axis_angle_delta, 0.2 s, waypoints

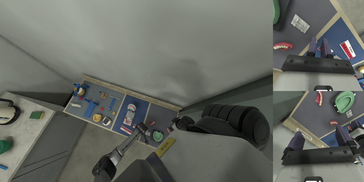R 20 -261 223, 0 0 -100, 0 100 0, 94. L 133 -39 44, -15 9 -98, 48 88 1, 17. Base. Camera 202 -36 961, 27 -23 -94, -65 -76 0

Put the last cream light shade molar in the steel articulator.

right position: 0.0 0.0 0.0
left position: -0.3 0.0 -0.6; rotation: -0.10 0.07 -0.99 4.1
base: 0.0 0.0 0.0
